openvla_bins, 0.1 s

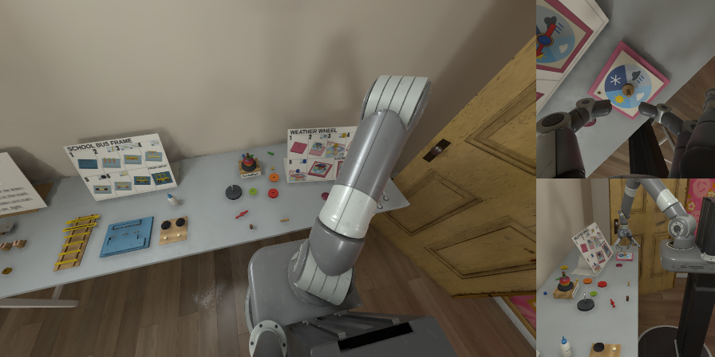R 464 54 919, 1 59 81, 72 55 -42, 40, tips 0 -33 158, 30 125 157, 0 30 160, -30 122 159. Base. Camera 1706, 0 -58 -81

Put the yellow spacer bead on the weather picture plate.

120 117 116 127 118 113 68 128 128 128 128 128 128 128 128 128 128 128 128 128 128 128
